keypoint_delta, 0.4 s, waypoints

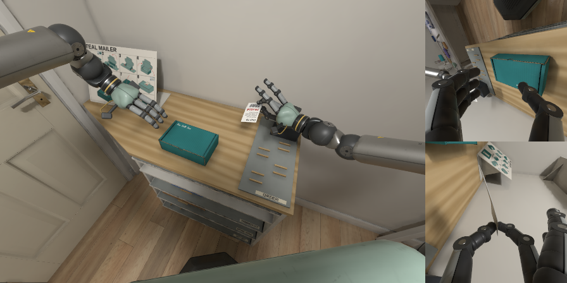R 186 411 528, -68 9 73, -19 -98 -6, 0, tips 0 -8 145, 23 91 138, 0 6 147, -23 91 138. L -196 398 428, 67 72 -17, -54 63 56, 71, tips 0 50 145, 23 -37 147, 0 -38 147, -23 -37 147. Base. Head -8 50. Camera 609, 0 77 64, 100 0 0

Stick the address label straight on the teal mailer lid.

R424511491495488497502488501t500504499i500500500m500493498r500500500 L483521515553453469512471525t500485500i500512500m500515500r500512500 B500500500 E500500
